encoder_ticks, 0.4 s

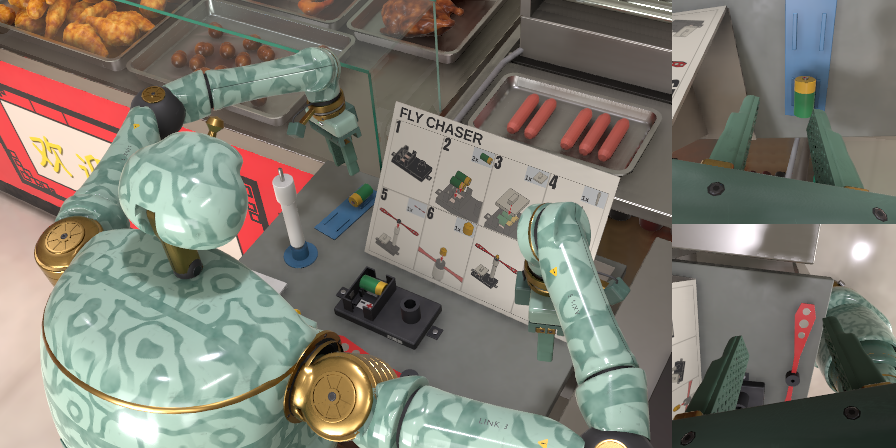R joints 137 85 -108 127 -122 128 -112, 362 -378 1030, 0 0 -100, -94 -34 0, 60. L joints 105 24 -101 64 136 -94 44, 615 145 930, -4 -19 -98, 37 91 -19, 40. Torso joints 266. Base. Camera -341 -650 2062, 52 46 -72, 55 -82 -13
3602,3010,819,3493,658,3500,773,60,3243,2322,903,2775,3596,976,2550,40,266,0,0,2048

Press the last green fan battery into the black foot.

3603,3010,819,3494,658,3501,773,60,3148,2271,910,2600,3573,1036,2545,40,266,0,0,2048
